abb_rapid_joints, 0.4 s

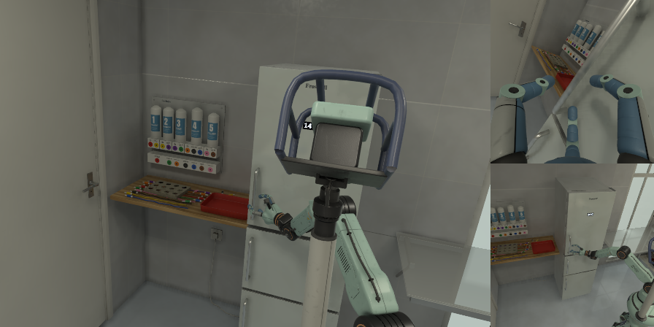R joints -6 50 79 150 47 -70, 814 185 241, 88 47 0, 47 -88 2, 64, tips 0 -39 147, 34 19 147, -35 21 147. Torso joints 317. Base. Camera -666 479 925, 94 -14 -31, -13 -99 7
MoveAbsJ [-6.4,50.2,78.8,150.0,47.4,-70.4], vmax, fine, tool0;
g_MoveTo 63.9;
Set_thumb [0.0,-39.1,146.7];
Set_index [34.2,19.4,146.9];
Set_middle [-35.4,21.4,147.2];
Set_torso [316.9];
Set_base [0.0,0.0,0.0];

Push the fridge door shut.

MoveAbsJ [-8.8,41.1,99.1,156.6,56.6,-78.5], vmax, fine, tool0;
g_MoveTo 62.8;
Set_thumb [0.0,-39.2,146.7];
Set_index [34.2,19.1,147.0];
Set_middle [-34.8,21.0,147.1];
Set_base [0.2,0.2,0.0];
